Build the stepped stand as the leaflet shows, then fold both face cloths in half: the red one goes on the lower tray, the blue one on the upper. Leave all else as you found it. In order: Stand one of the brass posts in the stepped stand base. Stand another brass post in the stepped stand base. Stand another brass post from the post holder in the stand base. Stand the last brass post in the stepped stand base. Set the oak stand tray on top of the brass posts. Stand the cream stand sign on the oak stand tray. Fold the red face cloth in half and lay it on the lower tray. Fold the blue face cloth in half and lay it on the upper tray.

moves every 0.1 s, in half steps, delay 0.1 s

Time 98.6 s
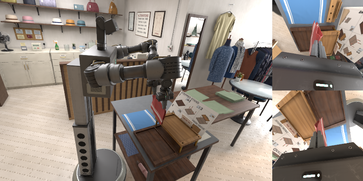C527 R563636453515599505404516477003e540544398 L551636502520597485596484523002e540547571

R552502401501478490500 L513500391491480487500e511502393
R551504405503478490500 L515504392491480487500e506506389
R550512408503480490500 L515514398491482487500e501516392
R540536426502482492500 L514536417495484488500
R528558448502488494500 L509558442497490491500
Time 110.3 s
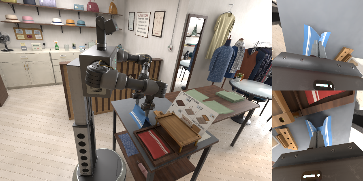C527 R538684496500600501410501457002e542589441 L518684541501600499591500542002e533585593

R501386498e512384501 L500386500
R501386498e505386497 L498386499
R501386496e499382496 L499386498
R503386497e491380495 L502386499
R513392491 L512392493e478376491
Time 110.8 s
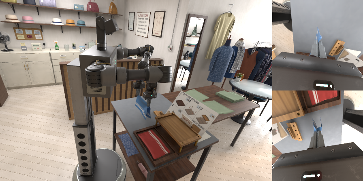C527 R539657496500600501410501457002e544563440 L518657541501600500591500542002e534560593

R538414476501500498500 L538414478502500499500e485388475
R568438460503500497500 L566438461504500495500
R590470443504500493500 L587468444504500493500
R604490439504500493500 L600488438504500493500
R604502439503500490500 L602500438504500493500
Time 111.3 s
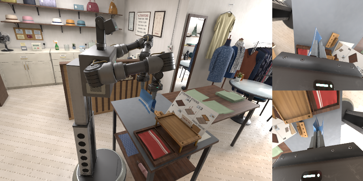C527 R549638490502600503410503457002e543546431 L528638535504600501591496542002e532539587

R603504441503500490500 L602502443504498493500
R600502442503500490500 L598500443503498490500e521502427
R599500441503500490500 L599500441503500490500
R599500440503500490500 L599502440505500491500
R602502438503500490500 L602504438505500491500
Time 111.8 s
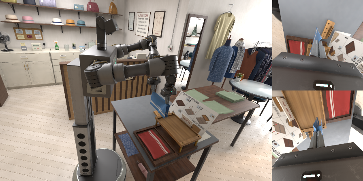C527 R574638476508599506410510457002e544548420 L552638521509599504590490543002e538539571

R604502439505500491500 L601504440505500489500
R603502441505500489500 L600502442503500488500
R600500442503498488500 L600502444503498490500e506512410
R599500441503500488500 L599502441503498490500e504520401
R599500441503500490500 L599502441505500489500e500526396
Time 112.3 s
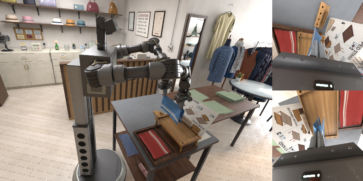C527 R598639462515598509411518457002e545551415 L576638507516598507589483543002e541543551

R596504443503500490500 L596506443505500489500e496536393
R588522449502500492500 L590522449505500491500e495556398
R573542459502500492500 L575542459502500492500e496578413
R547554476 L547556474502500494500
R524550490 L522556490
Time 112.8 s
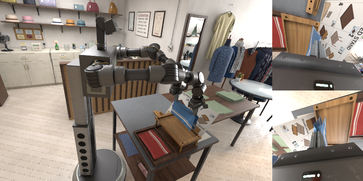C527 R619643450521597512413524457002e546560421 L597641494522597510587476542002e540553527

R506534500 L504540499
hold
hold
hold
hold
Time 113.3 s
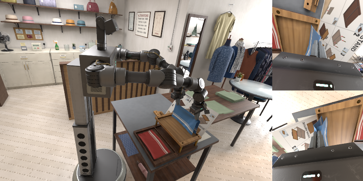C527 R622650448522597512413525457002e546567425 L600649493523597511587474542002e540561523

R499502498 L500504500
R487514494 L489514495
R474526488 L476526489
R463538483 L463538483
R460542480 L458542479
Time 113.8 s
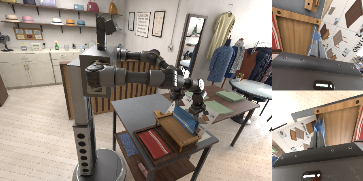C527 R620652447522597512413525457002e547567420 L598651492523597511587474542002e540562524

R458546479 L456544479
R458544481 L458546481
R458544481 L459546482
R458544481 L459546482
R458546481 L458544479
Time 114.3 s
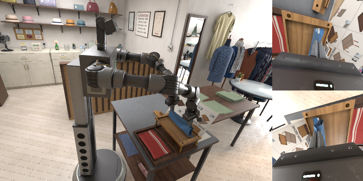C527 R611663443522597512413526457002e546569406 L589662487523597511587474542002e541567524

R458546479 L456546479e498538493
R458544479 L458546479e497548495
R458546479 L458546481
R458546481e487518465 L457544483
R459544482e491518472 L458544481
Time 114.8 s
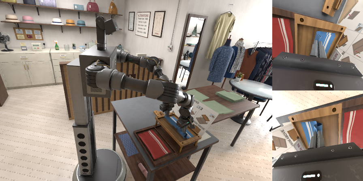C527 R601674438522597512413525458002e543574396 L579673482523597511587474542002e540576523

R459542482 L461542482
R467536484 L467536484
R480522490 L480522490
hold
R498500501
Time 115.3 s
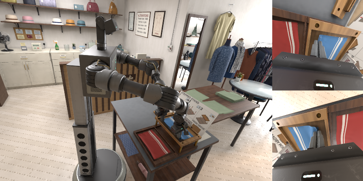C527 R593683434522597512413526458002e541579390 L571682478523597511587474542002e538583520

hold
hold
R500500500500500500518 L498498499500500500518
hold
L500500500
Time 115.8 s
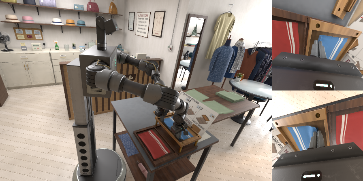C527 R592683434522597512413525457002e541579390 L570682478523597511587474542002e538583520

hold
hold
R496486499 L496488499
R493468496 L492468498
R493454496 L492454498
